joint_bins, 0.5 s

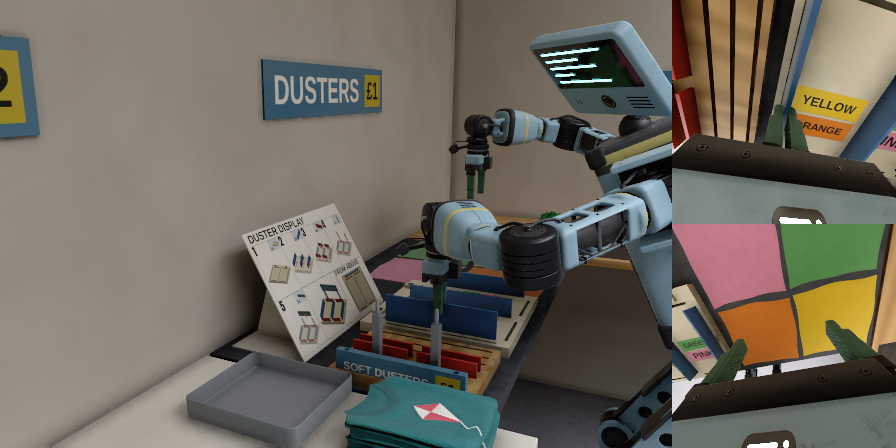R joints 135 47 -100 89 -76 94 -139, 546 -291 253, 0 1 -100, 0 -100 -1, 110. L joints 92 60 -71 111 79 -93 49, 462 316 84, 0 0 -100, 0 -100 0, 5. Torso joints 418. Base. Camera 80 1514 551, 46 -86 -21, -88 -47 -1

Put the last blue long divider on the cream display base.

128 128 128 128 128 128 128 255 125 128 127 127 126 130 127 0 128 128 128 128
